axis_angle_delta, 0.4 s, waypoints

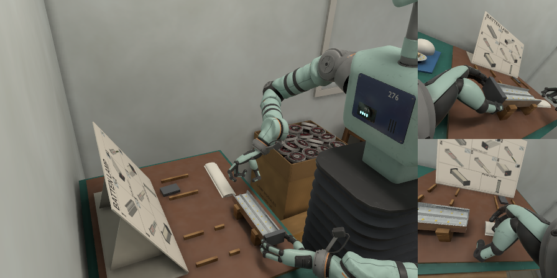R 383 -170 884, 18 46 -87, 93 -37 0, 31, tips 13 9 91, 13 70 92, 5 37 62. L 403 74 876, 6 -97 -25, -100 -5 -2, 54, tips 14 -7 104, 17 -73 105, 4 -73 105. Base. Camera 768 602 1532, -28 -82 -49, -95 32 0

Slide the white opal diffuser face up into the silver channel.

right position: 4.4 -10.7 -2.4; rotation: -0.23 0.10 0.97 22.1; gripper: 3.1; thumb: 0.0 0.0 0.0; index: 0.0 0.0 0.0; middle: 0.0 0.0 -0.1
left position: 0.0 0.0 0.0; rotation: 0.27 0.87 -0.40 0.1; gripper: 3.8; thumb: 0.1 -3.2 -0.7; index: -0.1 2.0 -0.2; middle: 0.0 1.2 -0.2
